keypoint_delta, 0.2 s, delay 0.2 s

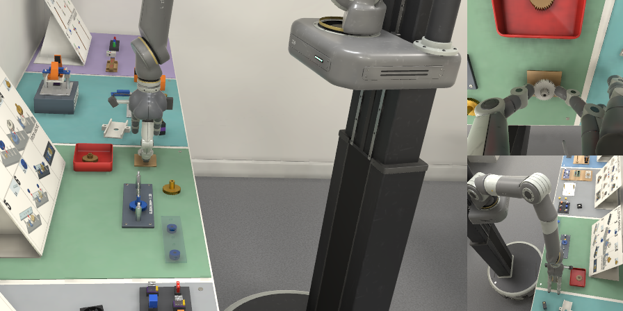R -171 702 1479, -1 100 3, -14 -3 99, 34, tips 0 -31 176, 30 113 167, 0 26 178, -30 110 169. Camera 1502, 4 43 90, 100 -10 0

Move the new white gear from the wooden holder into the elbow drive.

R500465488502500516501501485t500511497i500487508m500485495r500496502
